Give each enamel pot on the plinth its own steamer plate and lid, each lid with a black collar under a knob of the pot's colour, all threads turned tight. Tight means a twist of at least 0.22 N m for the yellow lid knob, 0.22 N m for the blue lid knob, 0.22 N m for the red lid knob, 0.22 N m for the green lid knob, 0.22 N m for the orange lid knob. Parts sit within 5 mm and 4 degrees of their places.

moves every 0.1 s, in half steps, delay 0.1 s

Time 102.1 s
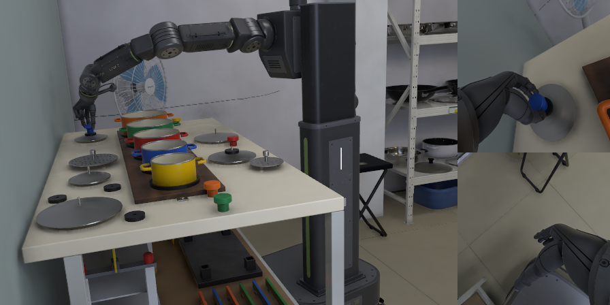C513 R598683774424564487554573542080t513490603i518589604m503590605r489590602l476588586e623569744 L370567664501600499570498429034t513484604i520438605m504437605r491465547l482465543e451497631

L501496503501406503500t500504500i500496500m501497500r500501503l500502505
L501494504503406503500i500498500r500501506l500501504
L501494503501402503500
L500494500501390504500r500500504l500499503
L497496497499380504500
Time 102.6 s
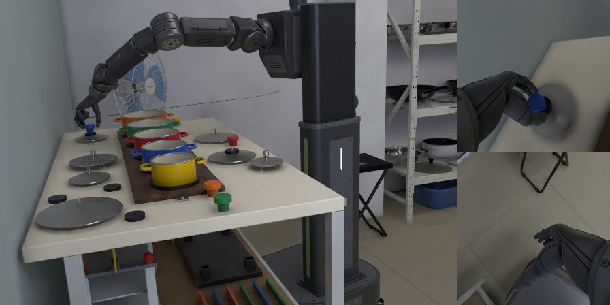C513 R598683774424564487554573542080t513490603i518589604m503590605r489590602l476588586e623569744 L370567665503600500599497489042t513488604i520433605m505433605r492466553l482467547e452490629

L495494496498374506500r500500502
L499494497498378506500t500495500i500505500m500505500l501501502
L503496497499390504500l501501501
L507498498499416502500t500495500i500505500m500505500
L507498498498448499500t500496500i500505500m500505500
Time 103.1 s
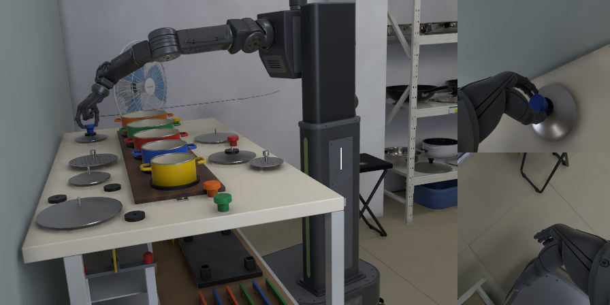C513 R597683774424564487554573542080t513490603i518589604m503590605r489590602l476588586e623569744 L369566665500600501571500570033t513484604i520438605m505438605r492466556l482467550e447502639

Lt500496500i500504500m500505500
Lt500498500i500501500m500501500
L504498499t501488497i499504499m500504498r500500498l500500499
Lt502478494i499508498m500509497l500500498
L503498499500502500500t502475492i498511497m500511496r500500497
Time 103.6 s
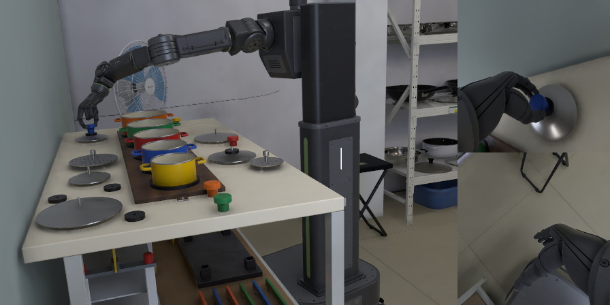C513 R598683774424564487554573542080t513490603i518589604m503590605r489590602l476588586e623569744 L370566664500600500564500577029t513482604i520440605m505440605r492466555l482467549e447504641

L501500498502524501500t502476493i498513497m499513496l501500498
L501502498501550503500r500500498l501499498
L501502498500582500500i499513497r500500498
L502504501500604500500t501475492r500500498l500500498
L502506501500618500500e524440451
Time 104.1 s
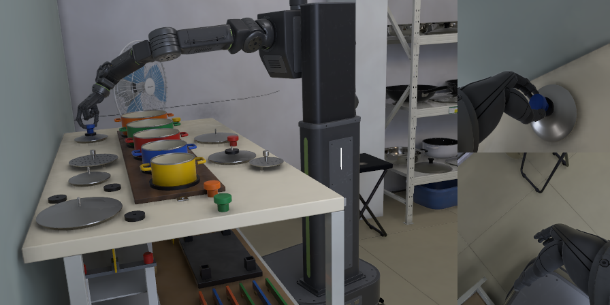C513 R598683774424563487554573542080t513490603i518589604m503590605r489590602l476588586e623569744 L369566664500600500584500554028t514481604i520441605m504441605r492466552l483466546e448500636

L504508501501622498500r500500498l500500498
L504508501501616498500
L502510501502604501500
L500510500501594503500t501476493r500499498l500499499
L500510500501590503500
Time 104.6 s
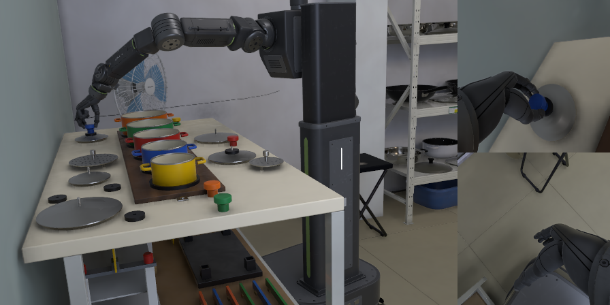C513 R598683774424563487553573542080t513490603i518589604m503590605r489590602l476588586e623569744 L370567665501600500597499476028t513481604i520441605m504440605r492466549l482466544e452490629

L500510500499592502500
L499508502500592500500
L501506503502590501500t501477493i499512497r500499499l500499499
L503502503504578501500t500487497i499506499m500506498
L503500503504554501500t500499500i500501500m500501500r500501500l500501500
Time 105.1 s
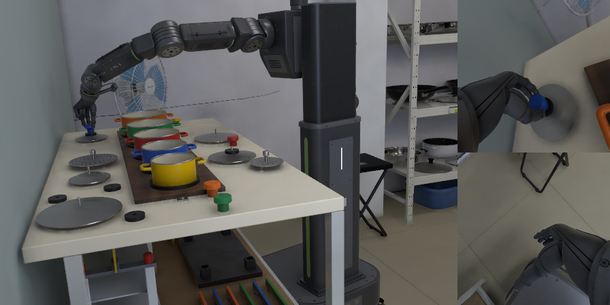C513 R598683774424563487553573542080t513490603i518589604m503590605r489590602l476588586e623569744 L370567665500600499564499423028t513481604i520441605m504441605r492465547l482465543e451496631

L504498501502518501500t500501500i500499500m500499500r500501501l500501501
L503498499500476500500t500501500i500498500m500498500
L503498497498442499500t500501500i500497500m500497500
L503498499500422500500t500502500i500497500m500497500
L502496501502412501500t500505500i500494500m500494500r500500502l500500501
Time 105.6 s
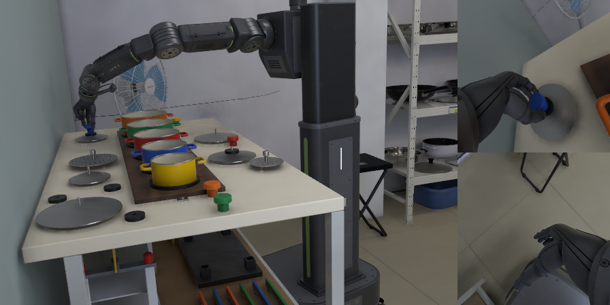C513 R597683774424564487554573542080t513490603i518589604m503590605r489590602l476588586e623569744 L370567664501600499568499426034t513484604i520438605m504438605r492466548l481466544e450497632

L501494503502410501500i500496500m501496500r500500503l500500503
L501494504501410503500r500501503
L501494503501408503500t500501500r500500505l501501504
L499496502501398503500l501502504
L499494497501386504500l501501503
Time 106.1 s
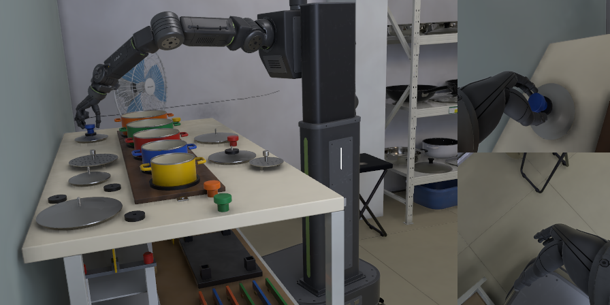C513 R598683774424564487554573542080t513490603i518589604m503590605r489590602l476588586e623569744 L370567665502600499598498482042t513488604i520433605m505433605r492466553l482466548e452489629

L497494497500378506500
L498494495498374506500t500497500i500502500m500502500r500500501
L501496496499384504500t500495500i500505500m500505500
L505496498499400502500t500495500
L508498501500432500500t500495500i500505500m500505500
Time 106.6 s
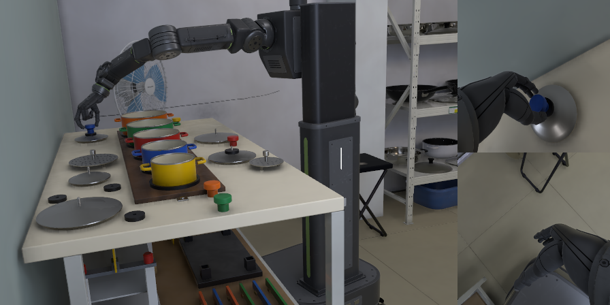C513 R597683774424564487554573542080t513490603i518589604m503590605r489590602l476588586e623569744 L369566664500600501575500566035t513485605i520437605m505437605r492466555l482467550e448501637

Lt500496500i500505500m500505500
Lt500496500i500505500m500505500
Lt500496499i499502499m500501499
Lt501485497i499505499m500505498r500500498l500500498
Lt502476493i498510497m500509496
Lt503475492i499512497m500511496r500500497
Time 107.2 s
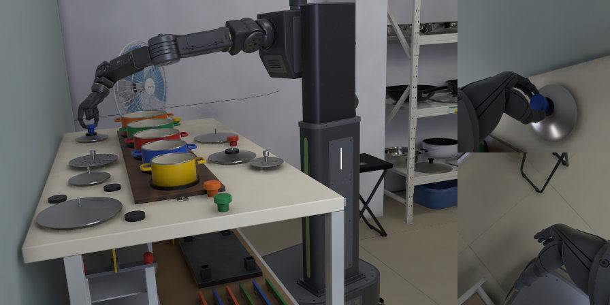C513 R598683774424564487554573542080t513490603i518589604m503590605r489590602l476588586e623569744 L370566665500600501564500577029t513482604i520440605m505440605r492466555l482467549e447504640

Lt503475492i498514497m500513496l500500498
L501498498r500500498
Lt502476492r500500498l501500498
L501500498m499512496r500500498l501499498
Lt502477493i499512497m499511497r500500498
Lt502479494i499511497m499510497r499500498l500500498
Lt502480494i499510497m500509497r499500498l500500498
Lt502481495
L503500499500512500500t502482495i499508498m500508497r500499499l500499499
L501502498498536499500t502481495i499509498r500499499
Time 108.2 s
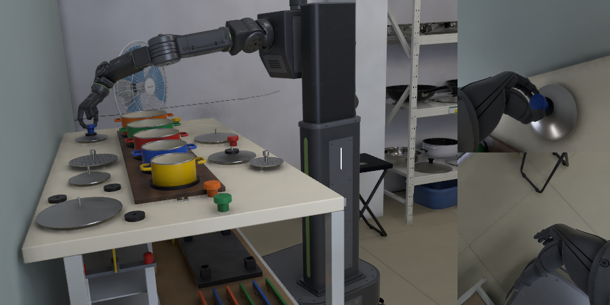C513 R598683774424564487554573542080t513490603i518589604m503590605r489590602l476588586e623569744 L370566664500600500564500577028t513482604i520441605m505441605r492466549l482466544e447505641

L501504498498566499500t502480494m500509497l500499499
L501504498500594500500t501477493i498511497m500510497r500499499
L501506498500612500500t501476493i498512497e522432450
L502508501501622498500t501475492m500511496r500499499
L502510501501620498500
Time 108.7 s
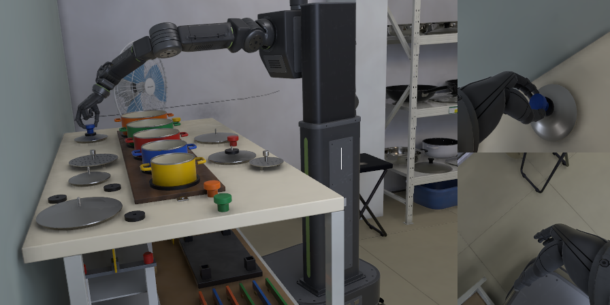C513 R598683774424563487553573542080t513490603i518589604m503590605r489590602l476588586e623569744 L369566664500600499592500539028t513481604i520441605m504441605r492465547l482465543e450495633

L502510501500610500500i498513497r500499500
L501510498502598501500
L501510498502592501500
L500510500500590500500
L499510502499592502500
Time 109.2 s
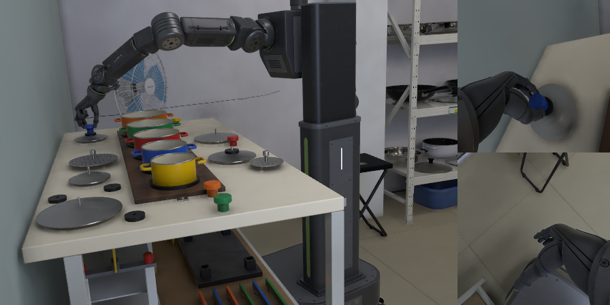C513 R598683774424563487553573542080t513490603i518589604m503590605r489590602l476588586e623569744 L370567664501600499593499464028t513480604i520440605m504440605r492464547l482465543e452490629

L501508503502592501500
L501506504502588501500t501481494i499511497m500510497
L503502503504566501500t500492498i499504499m500504499
L504498501502538501500t500501500i500499500m500499500
L504498501500496500500i500498500m500498500
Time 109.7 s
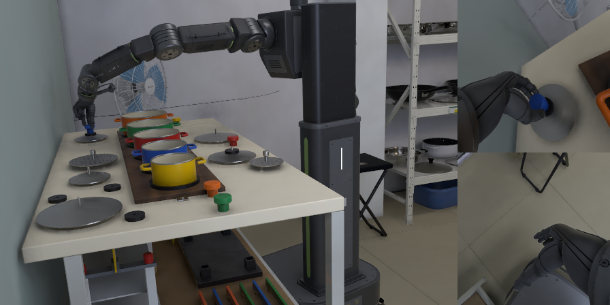C513 R598683774424563487554573542080t513490603i518589604m503590605r489590602l476588586e623569744 L370567664500600499556500417028t513482604i520441605m504441604r492464547l482465543e449499634

L504498499500458500500t500501500i500498500m500498500
L504498499500428500500t500501500i500497500m500497500
L503498499500414500500t500505500i500495500m500495500r500500501l500500501
L502496501501410503500m501495500r500502503l500501503
L501496503501410503500r500503503
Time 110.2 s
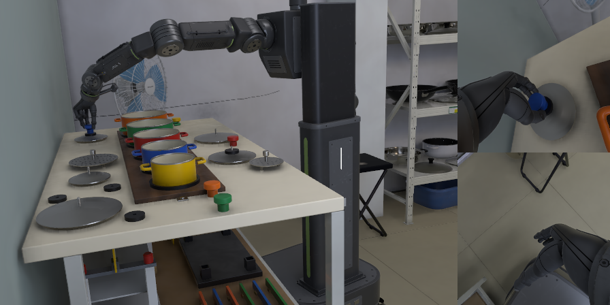C513 R598683774424564487554573542080t513490603i518589604m503590605r489590602l476588586e623569744 L370567664501600498576498436036t513484604i520436605m504436605r492464547l482465543e452494630

L502494505503410503500m501499500r500500504l500502504
L501496504503406503500r500500503l500500503
L498494499501394504500t499500500r500500502
L497494497501382504500r500500502l500500501
L498494495500374506500r500500502l500500501
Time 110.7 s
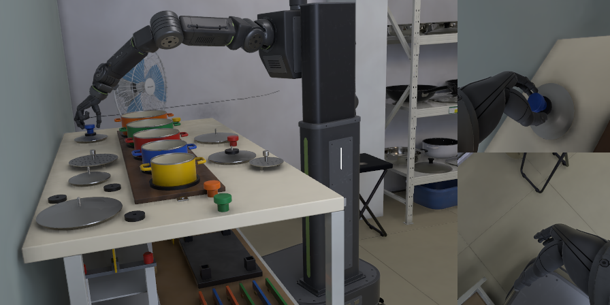C513 R598683774424564487554573542080t513490603i518589604m503590605r489590602l476588586e623569744 L370567665502600499600498497042t513488604i520434605m505433605r492466552l482466548e451489630

L499494496498378506500t500495500i500505500m500504500r500500503l501501502
L503496497499390504500m500510500
L506498500499414502500t500495500i500505500m500504500
L508498501500448500500t500496500i500505500m500504500
Lt500501500i500502500m500499500
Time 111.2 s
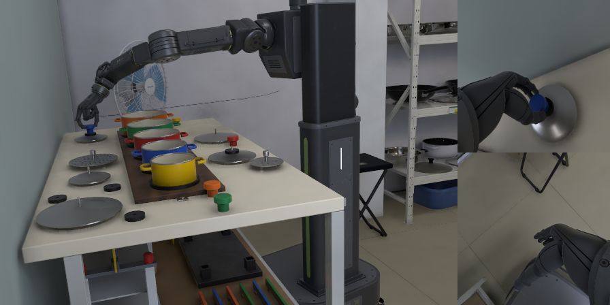C513 R597683774424564487554573542080t513490603i518589604m503590605r489590602l476588586e623569744 L369566664499600500572500570033t512484604i520438605m505440605r492466555l482467550e448503638

Lt501492499i499503499m500504499r500500499
Lt502482496i499507498m500508498r500500497l500500498
Lt503475492i498511497m499512496
Lt502477493
Lt502477493i498513497m500513496r500500498l501500498
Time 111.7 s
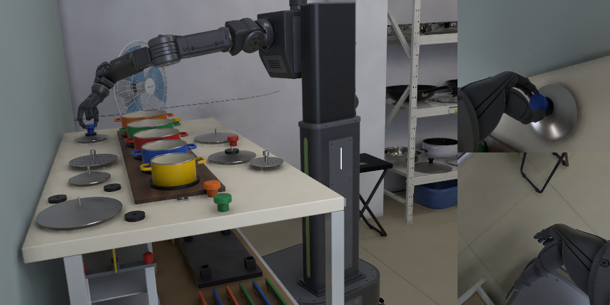C513 R598683774424564487554573542080t513490603i518589604m503590605r489590602l476588586e623569744 L370567664500600500564500577028t513481604i520440605m505440605r492466553l482467548e447505640

L503498499r500500498
L501500498500518500500i499513497m500513496r500500498l501500498
L501502498500544500500r500500498l500500498
L501502498499576497500
L501504498501600498500t501476492m500512496r500500498l500500498
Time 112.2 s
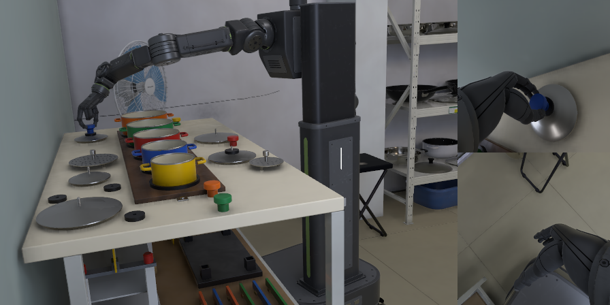C513 R598683774424564487554573542080t513490603i518589604m503590605r489590602l476588586e623569744 L370567664500600500571500571028t513481604i520441605m505441605r492466551l483467546e447503639

L500506500501616498500e522432457
L502508501501622498500
L502508501501616498500r499499499l500499499
L501508498502606501500
L501510498502596501500
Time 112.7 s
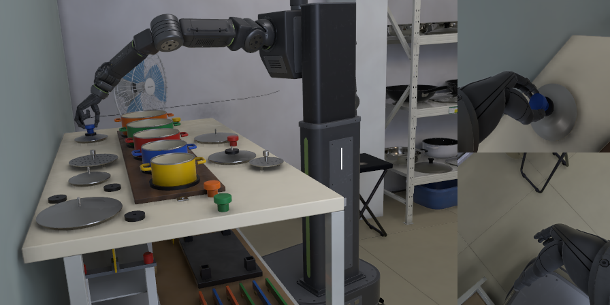C513 R598683774424563487554573542080t513490603i518589604m503590605r489590602l476588586e624569744 L370567664502600499600498493028t513481604i520441605m505441605r492466548l482466544e452490630

L498510499502592501500
L497508501500592500500t500477493r500499499l500499499
L499508502500592500500
L501506504502590501500
L501504503504582501500t499484496i499508498m500508498
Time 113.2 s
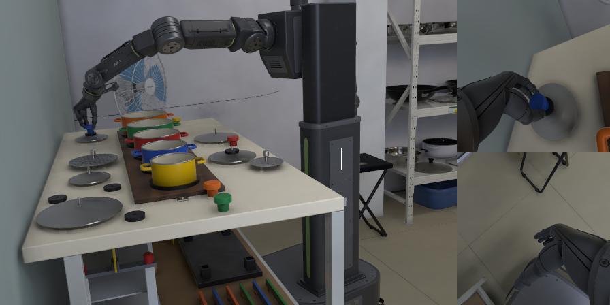C513 R598683774424563487553573542080t513490603i518589604m503590605r489590602l476588586e624569744 L369567664501600498579498438028t513481604i520441605m505441604r491465547l482465543e451494630

L502500501504558501500t500496500i500502500m500502500
L504496499502526501500t500501500i500499500m500499500
L504496499500484500500t500501500i500498500m500498500
L505498498498448499500t500501500i500498500m500498500
L505498498498424499500t500502500i500497500m500498500
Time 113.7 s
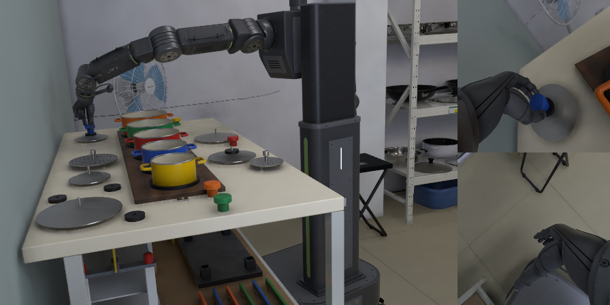C513 R597683774424564487554573542080t513490603i518589604m503590605r489590602l476588586e624569744 L369567664500600500554500416032t514484604i521439605m505440605r492464547l482465543e449499634

L503496499499412502500t500505500i500494500m500495500r500500501l500501501
L501496503501410503500i499495500m500495500r500503503l500501503
L501494504503410503500t499503500i499497500r500501505l500502505
L501496504503410503500
L501496503501402503500r500500502
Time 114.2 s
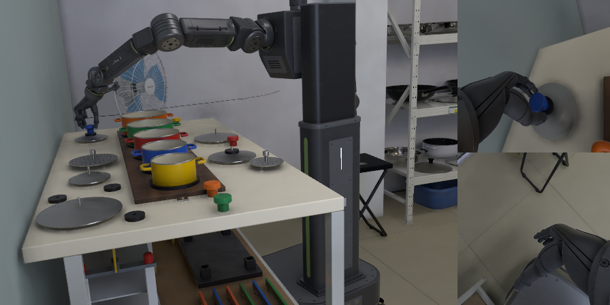C513 R598683774424564487554573542080t513490603i518589604m503590605r489590602l476588586e624569744 L370567664502600498592498461042t513488604i520433605m505434605r492467550l482466545e452490629

L498496499501390504500r500500502l501500501
L497494497498378506500l501500501
L498494495498374506500t500498500i500501500r500500503l501500502
L501494496498382506500t500495500i500506500m500504500l500500502
L505496498499396504500t500495500i500505500m500506500
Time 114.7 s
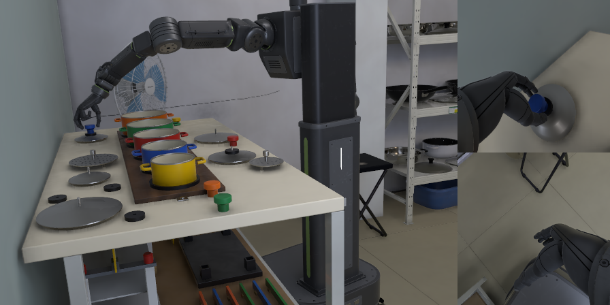C513 R598683774424564487554573542080t513490603i518589604m503590605r489590602l476588586e624569744 L369567664501600500593499537042t512488604i520433605m505433605r492466554l482467549e450494633

L507498498497424501500t500495500i500505500m500504500
Lt500496500i500504500m500504500
L506498500t500496500i500504500m500504500
Lt501500500i500500501m500502500
Lt501490498i499504499m500503499r500500499l500500499
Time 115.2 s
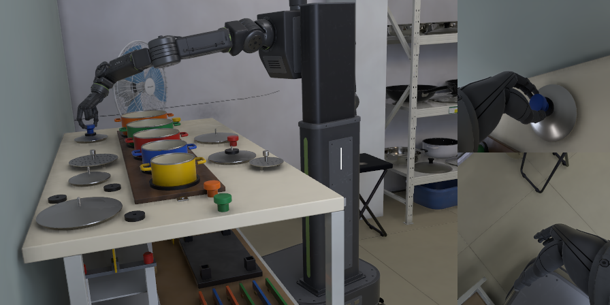C513 R597683774424564487554573542080t513490603i518589604m503590605r489590602l476588586e624569744 L370566664500600499564500577031t512483605i520440605m505439605r492466555l482467550e447506640

Lt502480495i499509498m500507498r500500497l501500498
Lt502474492i499512496m500510496
Lt502476493m500511496l501500498
L503500499502518501500t502475492i498514496m500513496r500500498l501500498
L501502498502544501500r500500498
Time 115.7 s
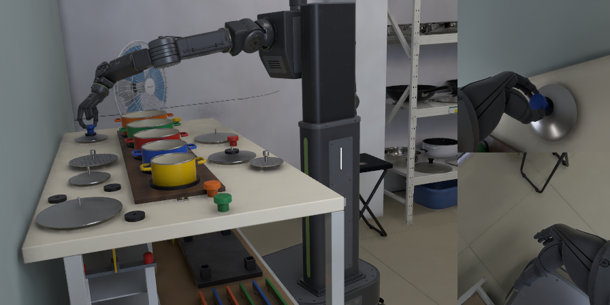C513 R598683774424564487554573542080t513490603i518589604m503590605r489590602l476588586e624569744 L370566664500600499564500577028t513481604i520441605m505440605r492466553l483467547e447506641

L501502498502576501500m500512496r500500498l500500498
L501504498503600499500i499513497r500500498l500500498
L501506498503616499500
L502508501503622499500r500500498l500499498
L502510501502616501500
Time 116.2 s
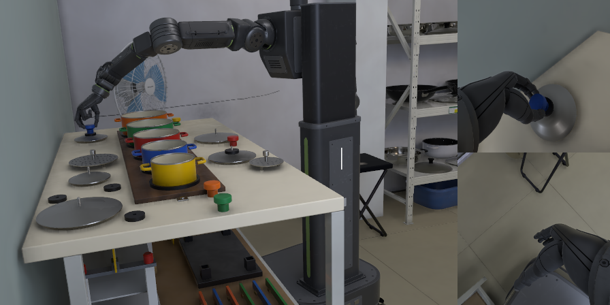C513 R598683774424563487553573542080t513490603i518589604m503590605r489590602l476588586e624569744 L369567664501600500597499526028t513481604i520441605m505441605r492466550l482467545e450494633

L502510501502604501500t502476493r500499498
L500510500499594502500
L500510500499590502500
L499510502499588502500
L501510504502590501500
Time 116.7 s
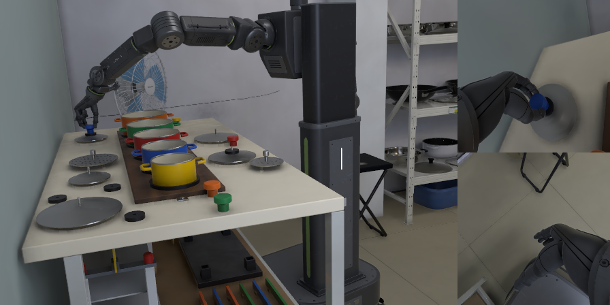C513 R598683774424563487553573542080t513490603i518589604m503590605r489590602l476588586e624569744 L370567664501600499590499456028t515481604i520441605m505441604r492466548l482466543e452489630

L502508505504590501500t498477492m500510497r499499499l500499499
L504506506504586501500t497482495i499510498m500507498l500499500
L504504506504562501500t498494499i500503500m500502500r500499500l500500501
L503502503502536501500t499500500i500499500m500499500r501501501l500501501
Lt498501500i500499500m500498500
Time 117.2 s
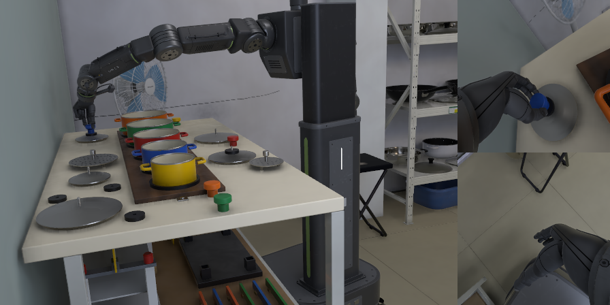C513 R598683774424563487554573542080t513490603i518589604m503590605r489590602l476588586e624569744 L370567664500600501554501416029t518482604i520440606m505441604r492465547l482466544e449499634

L504500501500508500500t498502500i500498500m500498500
L504496499500506500500t498502500i500498500m500497500
L504494499500500500500t498505500i500495500m500494500r500500501
L503496499500476500500t497507500i500494500m501492501r499500503l500500502
L503496497500448500500t497505500m501495501r499501503l500501503
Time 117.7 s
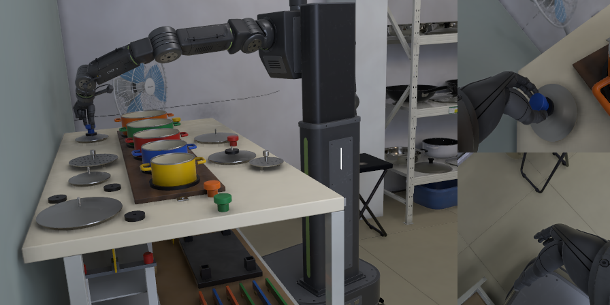C513 R597683774424564487554573542080t513490603i518589604m503590605r489590602l476588586e624569744 L370567665500600501551500414038t516486605i520435606m505436604r492466549l482466544e449500635

L503498497498426499500r500500505
L503496497500414500500m500499500r500500504l501501503
L500496500499410502500
L499494502501410503500r500500502
L501494504503412503500l500500501
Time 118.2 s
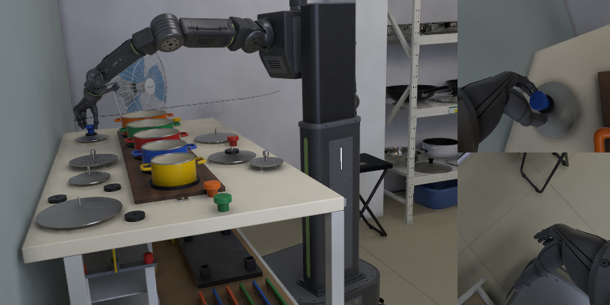C513 R598683774424564487554573542080t513490603i518589604m503590605r489590602l476588586e624569744 L370567663501600499588498453046t513490604i520432606m505431605r492466554l482468548e452491630

L502496505503408503500l500500501
L501498503501396503500
L498496499501382504500
L495494496499374504500l500499501
L498492495499378504500
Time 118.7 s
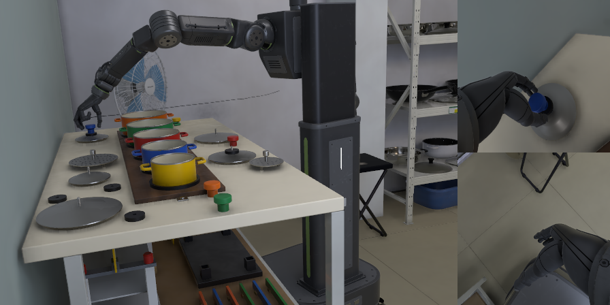C513 R598683774424564487554573542080t513490603i518589604m503590605r489590602l476588586e624569744 L370567664501600501595499532046t513490604i520432606m505431605r492466555l482468549e450491634

L502494494499390502500
L508498496499416502500
L509500499498448499500
hold
hold
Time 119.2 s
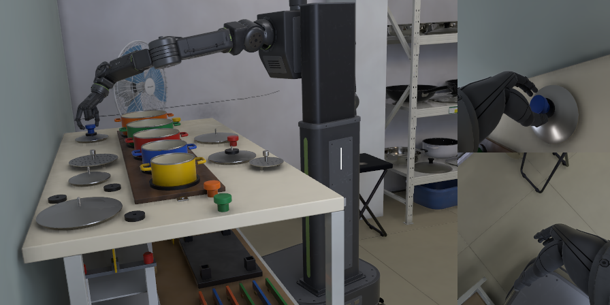C513 R597683774424564487554573542080t513490603i518589604m503590605r489590602l476588586e624569744 L370567664500600501565500576046t513490604i520432606m505431605r492466555l482467550e448506639

L504498499500498500500
hold
hold
L504496501e497490503
L503492503499500502500t500497500i500503500m500503500e497486501
L503492503499498502500t500491500i500508500m500508500e497486503
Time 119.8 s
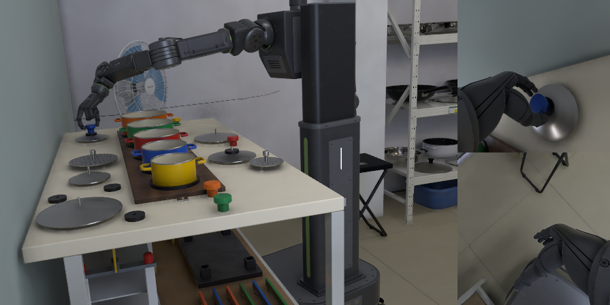C513 R598683774424563487554573542080t513490603i518589604m503590605r489590602l476588586e624569744 L370567664500600500564500577046t513490604i520432606m505431605r492466555l482467550e447508640

Lt500488500i500512500m500512500e497490503
L504496499500496500500t500489500i500511500m500512500
Lt499500500i500506500m500505500
Lt500492498i499504498m500503498l500500499
L503500499500500500500t501480494i498507497m500506496r500500498l500500498
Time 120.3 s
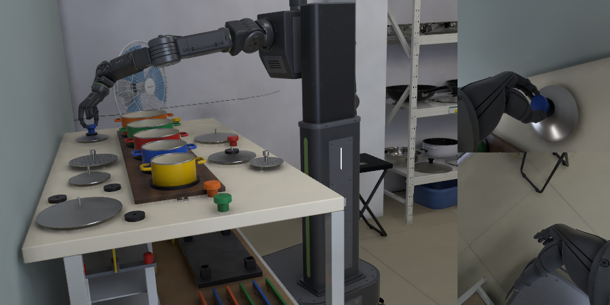C513 R598683774424564487554573542080t513490603i518589604m503590605r489590602l476588586e624569744 L370566664500600500562500578030t513485605i521442606m505441606r492466555l482467550e447505641

L503500499500502500500t503471491i498510497m499509496
L503502499500504500500t503474492i498512497m499511496r500500497l501500498
L503508499500506500500i499514496m499513496l501500498
L503514499500508500500r500500498
L503518499500514500500r500500498l500500498
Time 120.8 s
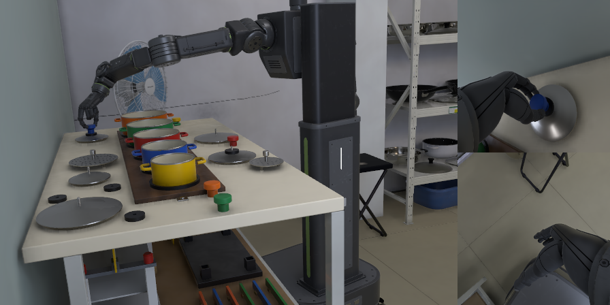C513 R598683774424563487554573542080t513490603i518589604m503590605r489590602l476588586e624569744 L370566664500600500564500577027t513481604i520441605m504441605r492466552l483467547e447505640

L502522501500524500500
L500524500500546500500t501475492m501511496r500500498l500500498
L500522500501566498500
L500522500499582497500r500500498l500499498
L499522502499588497500
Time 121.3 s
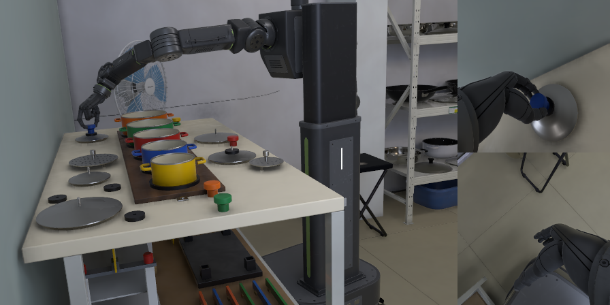C513 R598683774424563487553573542080t513490603i518589604m503590605r489590602l476588586e624569744 L370567664499600500582501557027t518481604i521441605m505442604r492467550l482467545e448500636

L499522502499590497500
L499522504501586498500t495476493r499499499l500499499
L499520504501564498500
hold
hold
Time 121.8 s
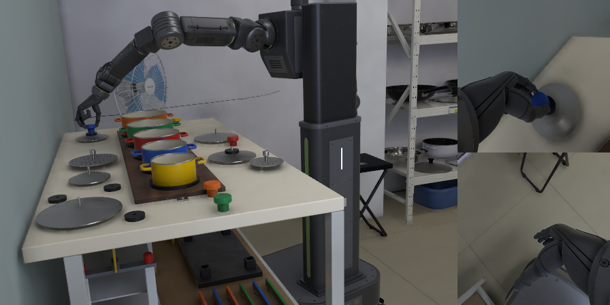C513 R598683774424563487553573542080t513490603i518589604m503590605r489590602l476588586e624569744 L370567664499600500600501505025t525480603i520440605m504444604r491466548l482465543e451489631

Lt491477493r500499499
hold
hold
L502504501498490499500
L502486501498480499500
L502462501500482500500
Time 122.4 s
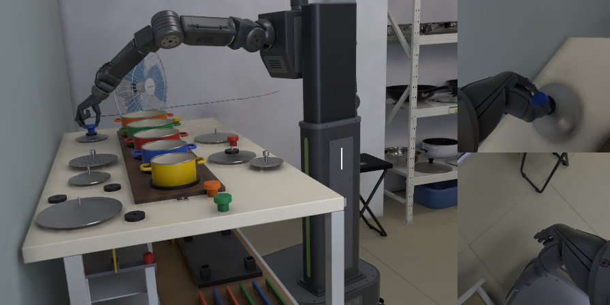C513 R598683774424563487553573542080t513490603i518589604m503590605r489590602l476588586e624569744 L370567664499600500600501505025t526480603i520440605m504444604r491465547l482465543e451489631

L503436499500492500500
L509402499500504500500t498476492m500512495r500499500
L522382504500512500500
L549384511500516500500t502476492m499513495
L579402517500516500500
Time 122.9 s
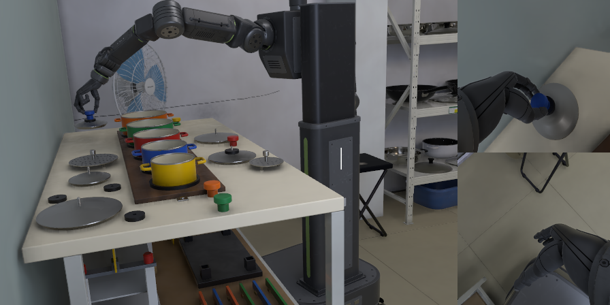C513 R598683774424564487554573542080t513490603i518589604m503590605r489590602l476588586e624569744 L371551665499600500600501507027t519481604i521440605m505442605r492464547l482465543e454481629

L600430522501516498500t503476491
L607456523501514498500
L595476520501510498500
L573486515
L545492510
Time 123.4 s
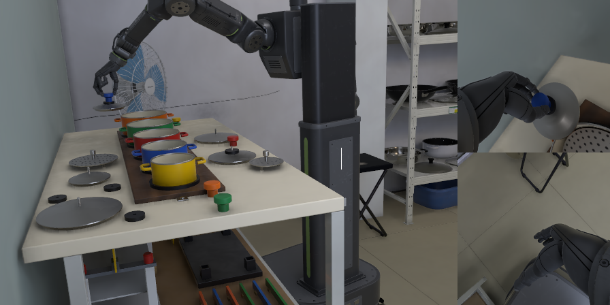C513 R598683774424563487554573542080t513490603i518589604m503590605r489590602l476588586e624569744 L390539669499600500600501497026t524480604i521440605m504444604r492464547l482465543e465465623

L524496504t499476492i497515496m500510496
hold
hold
hold
hold
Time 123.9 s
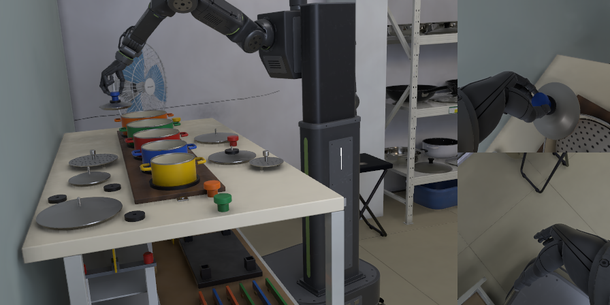C513 R598683774424564487554573542080t513490603i518589604m503590605r489590602l476588586e624569744 L394539670500600500600500497025t525480604i519440605m504444604r492464547l482465543e467462622

hold
B498500500
B493502500
B486504500
L504496495 B478506500
B470508501
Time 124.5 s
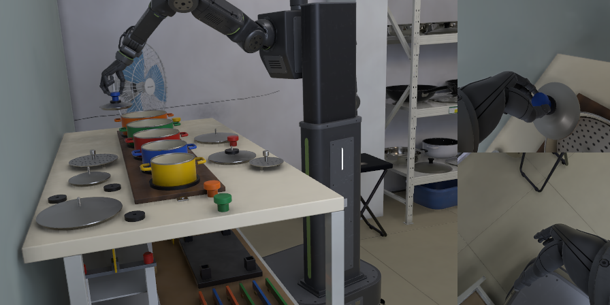C513 R599683770424564487554573542080t513490603i518589604m503590605r489590602l476588586e626569738 L395539666500600500600500497025t525480603i519440605m504444604r492464547l482465543e469462616

B463510501
B457511500
B451513500
B446514501
B442515501
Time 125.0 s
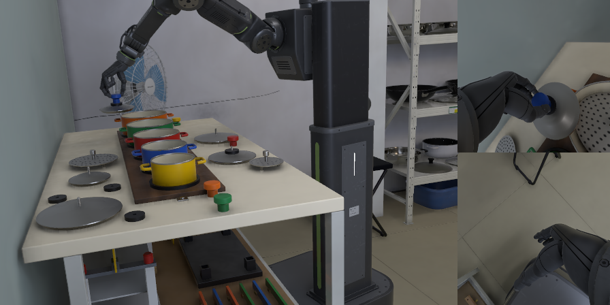C513 R604683750424564487554573542080t513490603i518589604m503590605r489590602l476588586e631569720 L400539646500600500600500497025t525480603i519440605m504444604r492464547l482465543e474462598

B438516501
B435517501
B432518501
B431518501
B431518501
